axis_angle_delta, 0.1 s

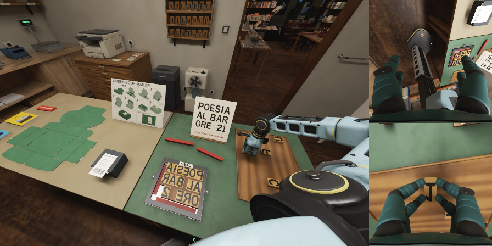R 324 -518 62, 0 0 -100, 68 -74 0, 19, tips 19 -17 131, 19 18 131, -19 17 131, -19 -18 130. L 245 432 349, 0 -39 -92, 72 -64 27, 112, tips 19 66 131, 19 -66 131, -19 -66 131, -19 66 131. Base. Camera 125 -35 652, 65 -30 -70, -42 -91 0

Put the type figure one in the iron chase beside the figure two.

right position: 0.4 5.3 0.8; rotation: 0.00 0.01 1.00 9.8; gripper: 0.4; thumb: 0.0 0.8 -0.3; index: 0.0 -1.3 -0.4; middle: 0.0 -1.3 -0.5; ring: 0.0 1.3 -0.4
left position: 0.0 0.0 0.0
base: 0.0 0.0 0.0
